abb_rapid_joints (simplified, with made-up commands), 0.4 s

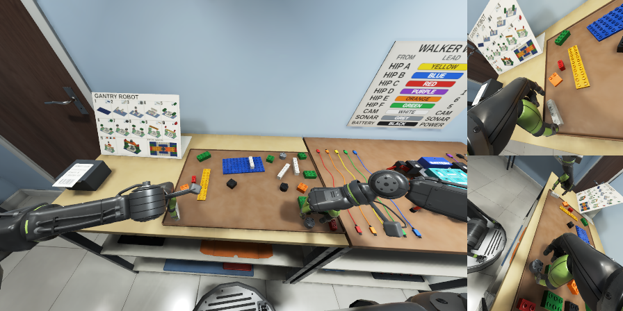R joints 33 95 -54 126 113 -43 -55, 302 -293 53, 0 2 -100, 33 94 1, 27, tips 15 18 124, 15 75 125, 6 44 74, -10 40 66, -22 39 60. L joints 67 48 -85 133 34 -97 96, 404 164 50, 0 1 -100, -97 -25 0, 48, tips 15 -4 124, 15 -90 126, 6 -44 74, -10 -40 66, -21 -39 60. Torso joints 393. Base. Camera 103 -11 547, 72 -9 -68, -12 -99 0
T_ROB_R: MoveAbsJ [33.2,95.4,-54.5,126.4,113.2,-43.4,-55.1], v10, fine, tool0;
T_ROB_R: g_MoveTo 26.9;
T_ROB_R: Set_thumb [15.2,17.7,124.1];
T_ROB_R: Set_index [15.1,75.5,125.3];
T_ROB_R: Set_middle [6.2,43.6,74.3];
T_ROB_R: Set_ring [-9.8,40.0,66.1];
T_ROB_R: Set_little [-21.5,39.1,59.7];
T_ROB_L: MoveAbsJ [67.4,48.0,-85.4,133.1,33.6,-96.5,95.8], v10, fine, tool0;
T_ROB_L: g_MoveTo 47.9;
T_ROB_L: Set_thumb [15.3,-3.8,124.2];
T_ROB_L: Set_index [15.1,-89.7,125.7];
T_ROB_L: Set_middle [6.1,-43.8,74.4];
T_ROB_L: Set_ring [-9.5,-39.7,65.7];
T_ROB_L: Set_little [-20.8,-39.5,59.7];
Set_torso [392.9];
Set_base [0.0,0.0,0.0];

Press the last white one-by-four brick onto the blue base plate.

T_ROB_R: MoveAbsJ [32.9,95.0,-54.9,126.0,113.0,-43.0,-55.5], v10, fine, tool0;
T_ROB_R: g_MoveTo 27.0;
T_ROB_R: Set_thumb [15.3,17.5,124.1];
T_ROB_R: Set_index [15.6,75.5,124.9];
T_ROB_R: Set_middle [6.2,43.6,74.2];
T_ROB_R: Set_ring [-9.8,40.1,66.8];
T_ROB_R: Set_little [-21.1,38.6,59.0];
T_ROB_L: MoveAbsJ [66.9,48.1,-85.7,133.4,33.0,-96.5,96.1], v10, fine, tool0;
T_ROB_L: Set_thumb [15.3,-3.7,124.2];
T_ROB_L: Set_index [15.1,-89.9,125.7];
T_ROB_L: Set_middle [6.1,-43.8,74.5];
T_ROB_L: Set_ring [-9.6,-39.7,65.8];
T_ROB_L: Set_little [-20.6,-39.5,59.8];
